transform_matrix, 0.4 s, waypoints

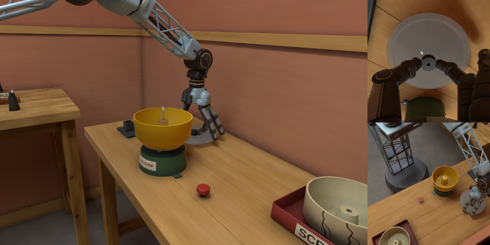R 930 77 45, -1 0 -100, 32 -95 0, 27, tips 0 -27 175, 30 106 171, 0 23 177, -30 101 174. Camera 225 -577 420, 66 67 -34, 72 -69 3
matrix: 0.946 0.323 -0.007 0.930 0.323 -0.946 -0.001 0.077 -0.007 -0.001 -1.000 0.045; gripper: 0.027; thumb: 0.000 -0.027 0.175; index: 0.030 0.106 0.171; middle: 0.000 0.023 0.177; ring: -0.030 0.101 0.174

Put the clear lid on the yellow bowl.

matrix: 0.946 0.323 -0.008 0.917 0.323 -0.946 -0.001 0.073 -0.008 -0.001 -1.000 0.134; gripper: 0.013; thumb: 0.000 -0.010 0.169; index: 0.030 0.100 0.174; middle: 0.000 0.000 0.168; ring: -0.030 0.094 0.177
